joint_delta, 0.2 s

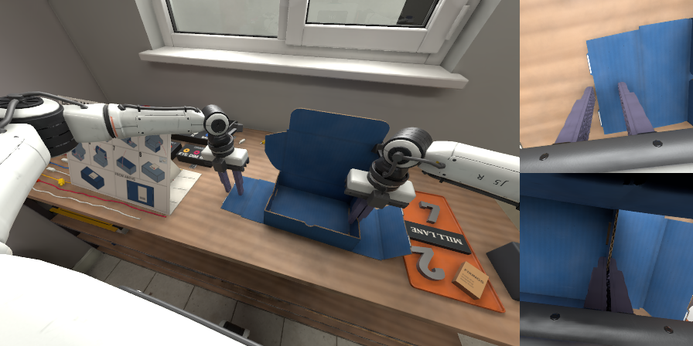R joints 88 33 -98 93 -92 81 -119, 488 -147 814, 1 0 -100, -2 -100 0, 2. L joints 88 47 -102 92 93 -73 43, 493 234 795, 0 -10 -100, -3 -99 10, 37. Torso joints 305. Base. Camera 145 26 1276, 67 22 -71, 32 -95 0

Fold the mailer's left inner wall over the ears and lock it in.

R494499497494501497496498 L501497505504505500505499 B500500500
